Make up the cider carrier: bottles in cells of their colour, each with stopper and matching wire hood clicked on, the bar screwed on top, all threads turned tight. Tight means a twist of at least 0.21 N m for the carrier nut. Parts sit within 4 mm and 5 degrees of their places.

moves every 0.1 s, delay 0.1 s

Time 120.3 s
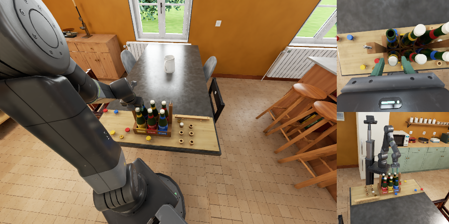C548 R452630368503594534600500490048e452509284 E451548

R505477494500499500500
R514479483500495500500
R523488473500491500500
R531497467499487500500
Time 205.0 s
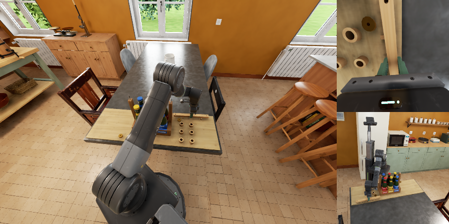C548 R546680397499600500507500600025e500560346 E451548

R498454499
R497449499
R495447499
R493448499
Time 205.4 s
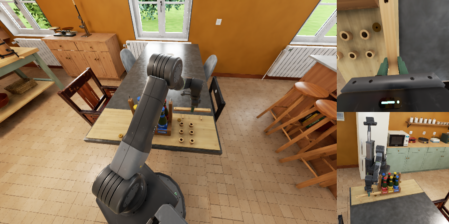C548 R545660398500600500507500600025e497550340 E451548

R489449499499501500500
R484450498
R476454498
R469458498
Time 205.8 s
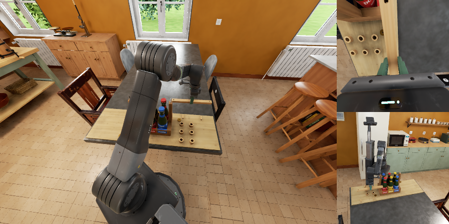C548 R538636397500600500508500600025e488536330 E451548

R464462498
R461465497
R459468497500501500500
R457470497
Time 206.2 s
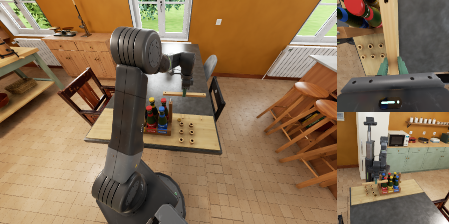C548 R522620396500600500508500600025e477526322 E451548

R455474493
R454478488
R454482483
R454484479
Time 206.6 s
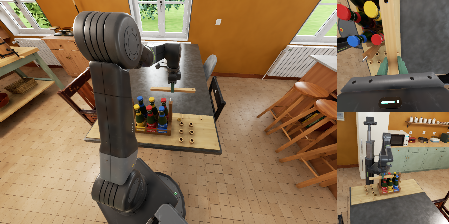C548 R502611392501600500508500600025e467519312 E451548

R455486477
R455489476500501501500
R456492475
R458496476
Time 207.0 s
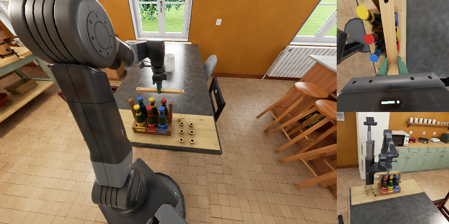C548 R484606383500600500509500600025e461514302 E451548

R467502481500500500500
R478507487
R490506494
R497502498
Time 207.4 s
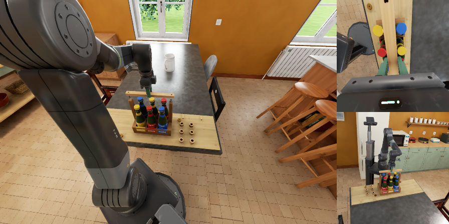C548 R472608376500600500509500600025e457511293 E451548

hold
hold
hold
R499504499
R499508498
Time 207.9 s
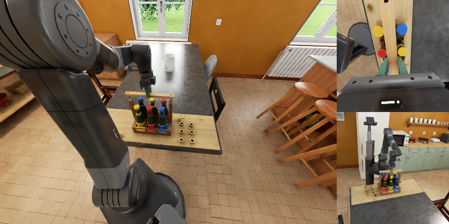C548 R472608376500600500509500600025e457511293 E451548

R499509499
R500507499
R500504499
hold
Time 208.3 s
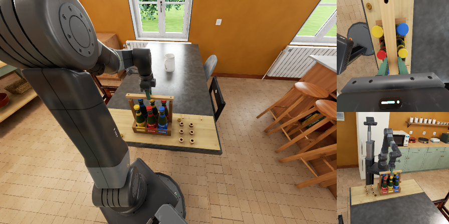C548 R472612376500600500509500600025e457511294 E451548

hold
R499506499
R499513499
R500513499
R500509499
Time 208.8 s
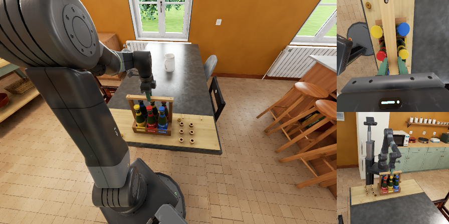C548 R472615376500600500509500600025e457512296 E451548

hold
R499501499
hold
hold
R500500499500501500521
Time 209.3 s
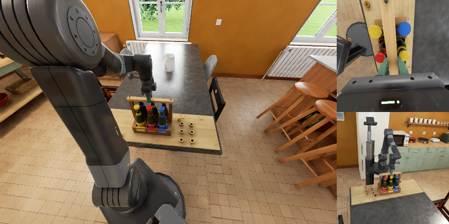C548 R472618376500600500510500600025e457512297 E451548

hold
hold
hold
hold
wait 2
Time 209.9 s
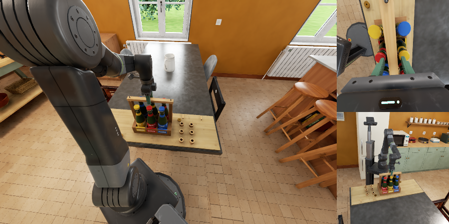C548 R472618376500600500510500599046e457512297 E451548

hold
R498487498
R495475496
R486474489500501500500
R477480482500504500500
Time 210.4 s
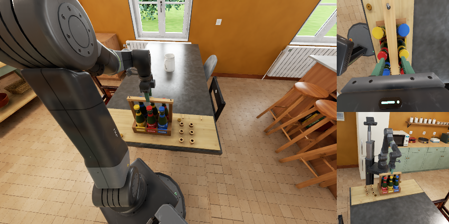C548 R469610374500600500511500599046e456511291 E451548

R467488476500510500500
R461496471500514500500
R458505472500516500500
R457514475500517500500
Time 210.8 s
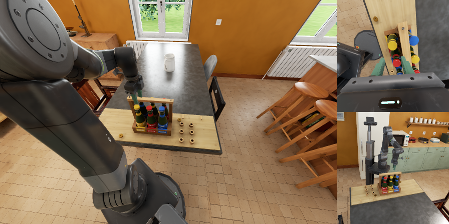C548 R453608363500600500530499595046e454508280 E451548

R459524480500516501500
R462530484500516501500
R466536488499517501500
R468539491499516500500
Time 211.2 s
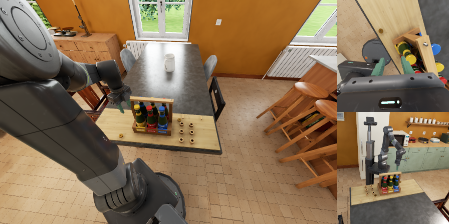C548 R438619356500600500550499587046e452508279 E451548

R470541493500516500500
R472542493500517501500
R474544494500517501500
R475545496500516501500
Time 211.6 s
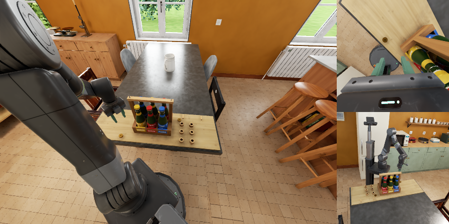C548 R424640352500600500572500569046e440512293 E451548

R478546496500516500500
R481547497501516500500
R485548497501516501500
R489547497500515501500
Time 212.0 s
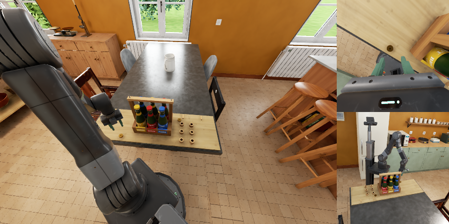C548 R416661351500600500587500549046e426521308 E451548

R494539498500509500500
R497529499500503500500
R500515499
hold
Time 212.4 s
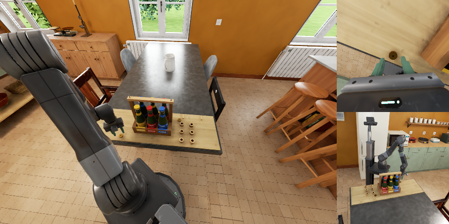C548 R414675350501600499591500542046e419529317 E451548

hold
hold
R500509500
R500518501
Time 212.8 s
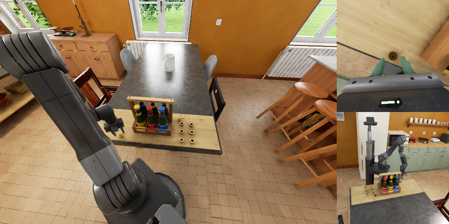C548 R414676351500600500591500542046e417531319 E451548

R500520501
R501516499
R501509499
hold
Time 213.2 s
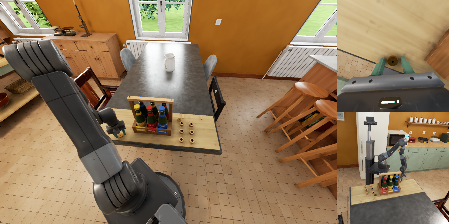C548 R414683351500600499591500542046e414536323 E451548

hold
R500499499501501500470
hold
hold
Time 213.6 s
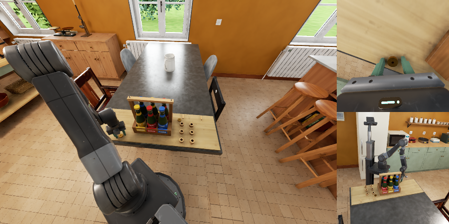C548 R414683351500600500591500541046e414536324 E451548

R501500499
hold
hold
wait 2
R501483499500502500500
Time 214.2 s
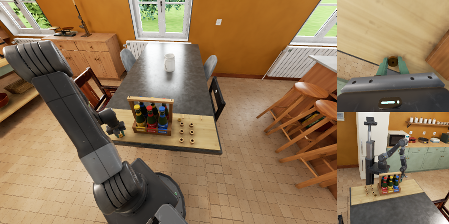C548 R414683351500600500591500541028e414536324 E451548

R503464499500504500500
R506452500500506500500
R510448502500508500500
R514447504500509500500
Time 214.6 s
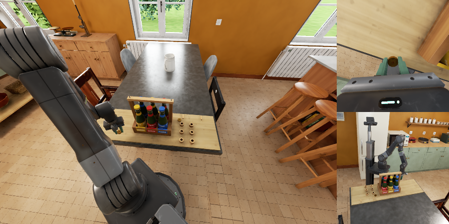C548 R416668351500600500594500535028e421527315 E451548

R518448504500510500500
R520449505500510500500
R522449506500509500500
R522450508500509500500
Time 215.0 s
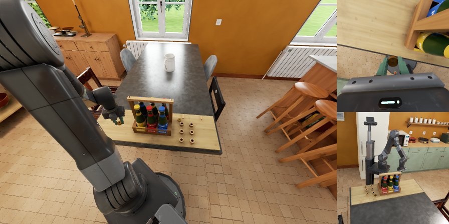C548 R425642354500600500598500519028e440513295 E451548

R521451511500509500500
R519452516499509499500
R518453521499509499500
R515455525500509500500
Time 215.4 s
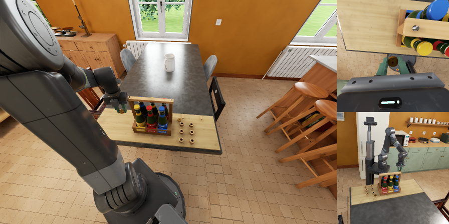C548 R432623360500600500600500506028e447510287 E451548

R513456528501509500500
R512459530500508499500
R510464529500507500500
R508478523500505500500
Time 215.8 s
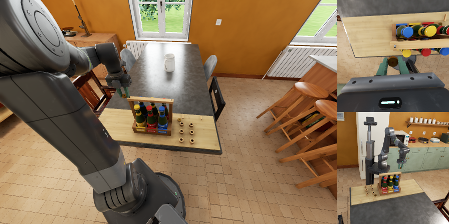C548 R438604373500600500600500493028e449510287 E451548

R506492516
R503499508
hold
hold
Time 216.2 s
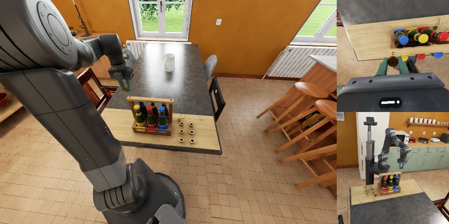C548 R440600379500600500600500490028e449511292 E451548

hold
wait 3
R500506499
R500513499
R500516500
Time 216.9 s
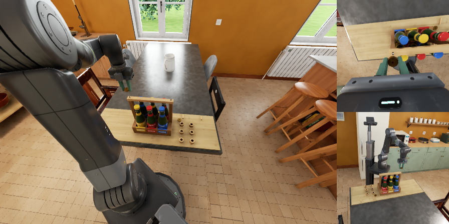C548 R440602379500600500600500490028e449511292 E451548

R500516499
R500515499
R500513499
R500511498
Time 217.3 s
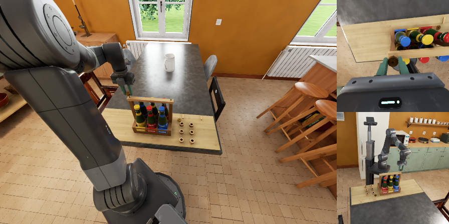C548 R440610379500600500600500490028e448512295 E451548

R500508499
R499504499
hold
hold
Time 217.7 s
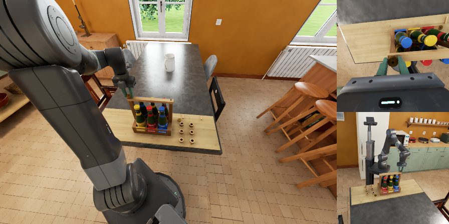C548 R440613379500600500600500490028e448512296 E451548

hold
R499500499500503500500
R499500499500520500500
R499500499500538500500
R499500499500547500500
